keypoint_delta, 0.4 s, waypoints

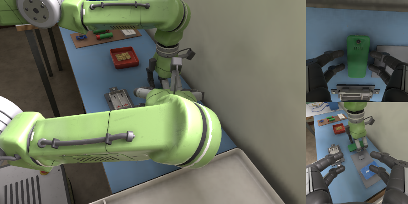R 52 374 386, 3 57 82, 100 0 -3, 59, tips 19 -38 139, 18 38 139, -18 37 139, -18 -38 139. L 57 506 547, 1 100 -1, 41 -2 -91, 56, tips 18 36 136, 18 -36 136, -18 -36 136, -18 36 136. Base. Camera 513, 4 71 71, 100 -5 0

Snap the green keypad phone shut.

R500499500495501500504501500t500500500i500500500m500500500r500500500 L500496500498501504502501496t500500500i500500500m500500500r500500500 B500500500
